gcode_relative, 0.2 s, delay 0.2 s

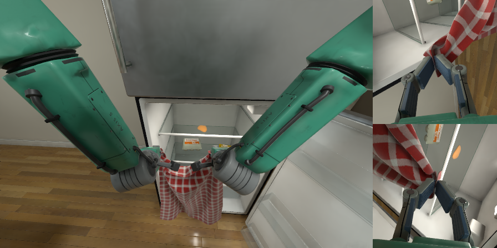R 490 -110 895, 82 0 -58, 58 0 82, 3. L 491 112 896, 82 0 -57, -57 0 -82, 3. Base. Head 0 32. Camera 134 -2 1254, 85 0 -53, 0 -100 0

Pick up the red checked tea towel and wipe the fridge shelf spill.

T1 G91 G1 X-0.1 Y0.7 Z0.2 A0.0 B0.0 C0.0 S0.0
T2 G91 G1 X-0.1 Y0.7 Z0.0 A0.0 B0.0 C0.0 S0.0
M100 (base) -0.1 0.5 0.0
